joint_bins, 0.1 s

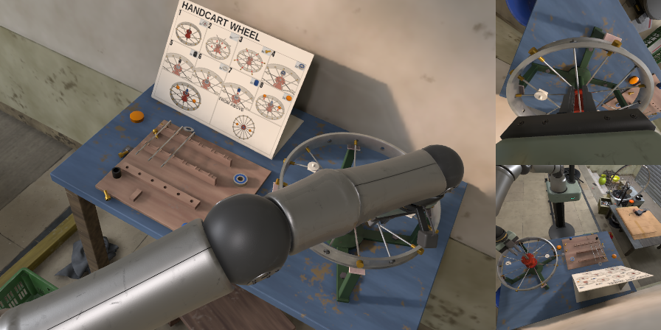R joints 41 63 18 47 0 68 -77, 670 -346 159, 19 20 -96, -70 71 1, 14. Torso joints 550. Camera 37 -334 916, 61 26 -75, 48 -87 9

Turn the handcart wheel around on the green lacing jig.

128 127 128 129 128 128 128 33 128
